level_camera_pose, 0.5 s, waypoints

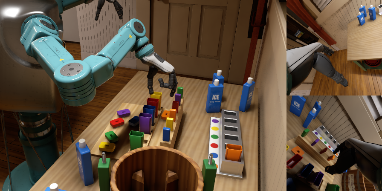R 64 451 853, -3 99 -12, 96 -1 -26, 36, tips 15 12 125, 15 81 125, 6 43 74. L -166 325 1383, 0 100 0, -96 0 -27, 96, tips 15 12 123, 21 -106 124, 4 -106 125. Base. Camera 628, 0 48 88, 100 0 0
R516613463497599488596499474036t500500500i500500500m500500500 L458581596500600500404500473096t500500500i500500500m500500500 B500500500

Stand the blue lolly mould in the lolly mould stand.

R507624472495598480596500474036i500499500m500500499
